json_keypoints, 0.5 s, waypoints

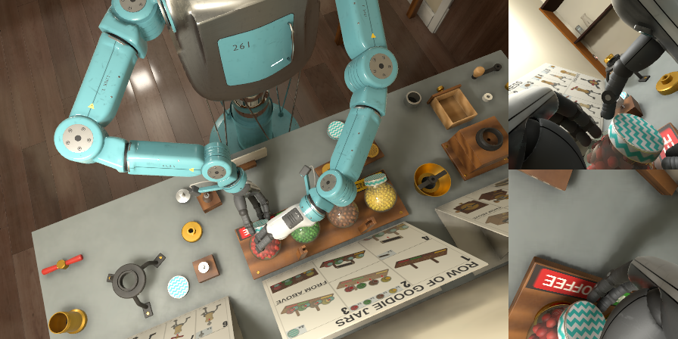R 518 -165 921, 88 -1 -47, -39 53 -75, 63, tips 15 8 124, 22 86 126, 4 85 126. L 566 -150 934, 8 -37 -92, -20 90 -38, 47, tips 15 -17 124, 21 -78 126, 4 -80 126. Base. Camera 716 -198 1853, -34 8 -94, 37 93 -6
{"right": {"points": [411.9, -163.1, 977.8, 534.0, -186.5, 952.3, 501.5, -142.9, 890.2], "thumb": [15.1, 7.9, 124.3], "index": [21.6, 85.5, 125.6], "middle": [4.2, 85.4, 125.9]}, "left": {"points": [556.0, -105.1, 1044.6, 559.1, -119.7, 920.9, 572.3, -179.9, 946.3], "thumb": [14.6, -17.1, 124.4], "index": [21.3, -77.7, 125.8], "middle": [3.7, -79.6, 125.8]}, "base": [0.0, 0.0, 0.000]}

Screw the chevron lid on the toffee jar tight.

{"right": {"points": [412.1, -162.5, 978.0, 536.0, -148.6, 954.6, 499.5, -180.9, 888.0], "index": [21.6, 85.2, 125.7], "middle": [4.2, 85.4, 124.9]}, "left": {"points": [556.1, -105.0, 1040.9, 559.0, -120.3, 917.8, 571.0, -177.5, 941.3], "thumb": [15.2, -19.2, 124.3], "index": [21.4, -74.0, 125.1], "middle": [3.9, -77.3, 125.6]}, "base": [0.0, -0.7, 0.000]}
